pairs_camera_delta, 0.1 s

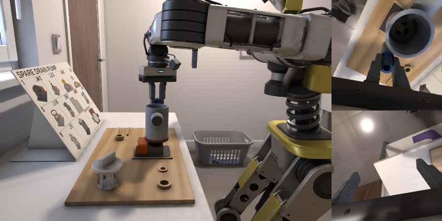R 132 -213 1093, -2 97 26, -9 25 -96, 110. L -28 -22 761, -3 97 26, -92 7 -39, 20. Base. Camera 1130, 2 -97 -26

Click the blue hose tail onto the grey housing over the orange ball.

R: position x=-2 y=+0 z=+0 rotation rx=+0.0 ry=+0.0 rz=-0.1 | L: position x=+0 y=+12 z=+1 rotation rx=-0.3 ry=+0.0 rz=-0.5 grip=-20 | base forward=+0 left=+0 turn_left=+0.0
